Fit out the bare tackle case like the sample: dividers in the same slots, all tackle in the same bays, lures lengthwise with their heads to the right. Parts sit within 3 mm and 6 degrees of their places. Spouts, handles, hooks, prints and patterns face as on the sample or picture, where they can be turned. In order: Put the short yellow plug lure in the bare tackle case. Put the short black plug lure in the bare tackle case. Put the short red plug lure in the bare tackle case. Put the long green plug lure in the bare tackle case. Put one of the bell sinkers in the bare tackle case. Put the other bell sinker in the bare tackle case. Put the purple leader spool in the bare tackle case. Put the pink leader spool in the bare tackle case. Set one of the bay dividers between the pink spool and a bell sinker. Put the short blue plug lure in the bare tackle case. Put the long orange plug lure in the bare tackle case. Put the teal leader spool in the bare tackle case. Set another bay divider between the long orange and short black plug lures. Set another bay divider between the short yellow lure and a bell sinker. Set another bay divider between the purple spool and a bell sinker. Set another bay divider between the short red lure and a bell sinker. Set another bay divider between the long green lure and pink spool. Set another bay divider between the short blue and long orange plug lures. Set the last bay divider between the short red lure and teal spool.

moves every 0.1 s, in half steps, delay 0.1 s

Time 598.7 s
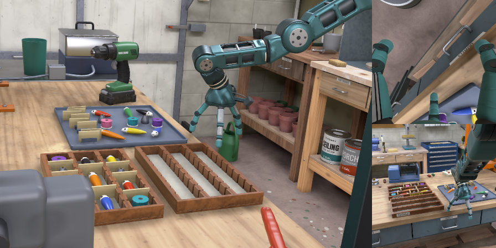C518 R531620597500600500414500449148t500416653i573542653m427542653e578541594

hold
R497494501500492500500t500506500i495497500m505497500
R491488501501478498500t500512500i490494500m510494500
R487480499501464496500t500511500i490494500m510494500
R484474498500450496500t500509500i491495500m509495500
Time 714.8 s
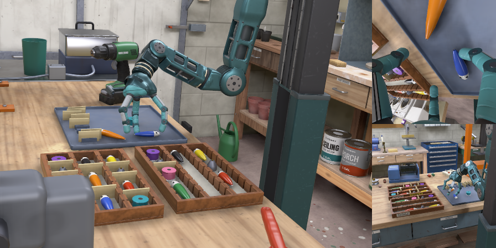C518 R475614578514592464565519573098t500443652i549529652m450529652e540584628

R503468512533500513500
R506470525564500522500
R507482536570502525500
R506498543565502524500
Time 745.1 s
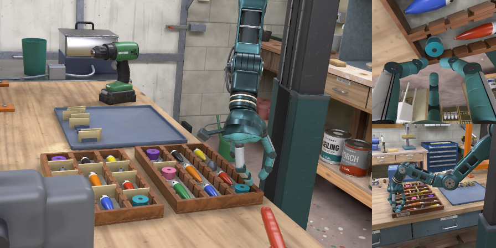C518 R545611499528596501544486589025t500479652i518510653m482511653e545566578

R500510500
R497504500
R494502501
R493500499
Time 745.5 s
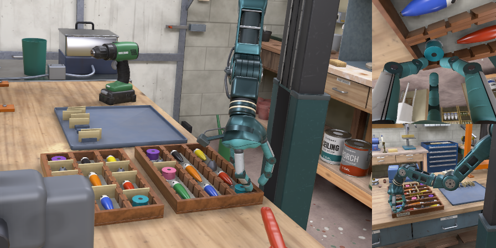C518 R545614499528596501543486589026t500479652i518510653m482511653e545567579

R493500499
hold
R497496500
R500482500
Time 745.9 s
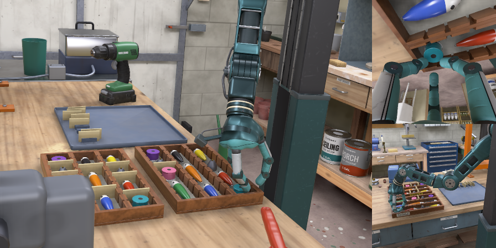C518 R544614499528596501543486589026t500479652i518511653m482511653e544566579

R500468500
R500476500
hold
hold
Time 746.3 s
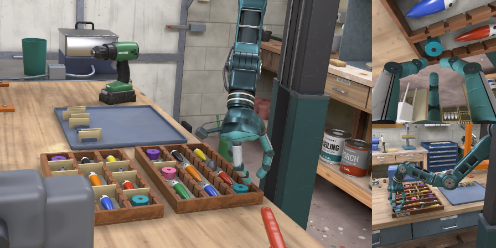C518 R544609499528596501544487589026t500479652i518511653m482511653e544566578

hold
R484494513502508501500
R468488528506518502500
R447490545509528505500
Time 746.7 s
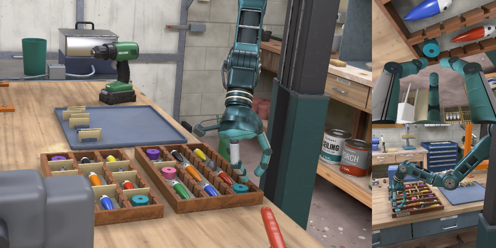C518 R542608501527596501547486587026t500479652i518511653m482511653e544566578

R430496559511538506500t500502500i498499500m503499500
R416500571511546506500t500503499i496497498m505497498
R409500576512550507500t500509496i488493494m512493494
R408500578512552507500t500501500i498499499m503499499
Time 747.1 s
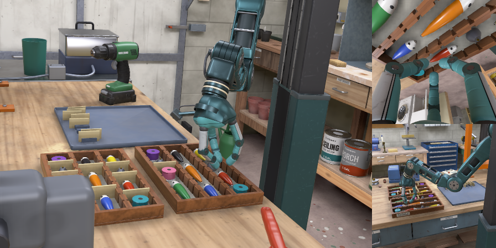C518 R525608514523597500572482567020t500481652i516509652m485509652e540570585

R408502578512552507500t500505498i493496497m507496497
R406502576512552507500t500497502i505503503m494503503
R405500578512552507500
R405500578512552507500
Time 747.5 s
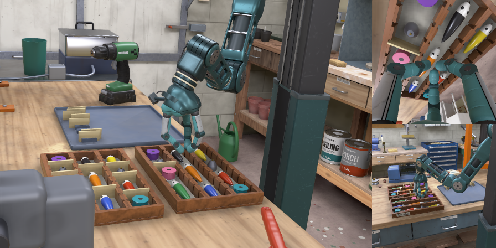C518 R505608531519598500593482532012t500484651i512507650m488507650e535574592

R405500578509552507500
R406500576509552507500t500499501
R408500578509552507500
R408500578508552506500
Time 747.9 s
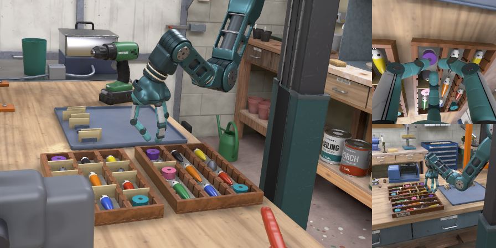C518 R487608546515599500599485497019t500482652i515509652m484509652e529574597

R406500576507552508500
R406500576507552508500
R406500576507552508500
R406500576505552507500
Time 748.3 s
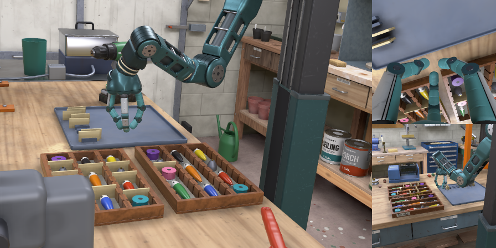C518 R463608565509600500588492453020t500481653i515509652m484509652e520572600

R406500576504554508500
R408500578504554508500
R409500576502552507500
R415500568502546507500
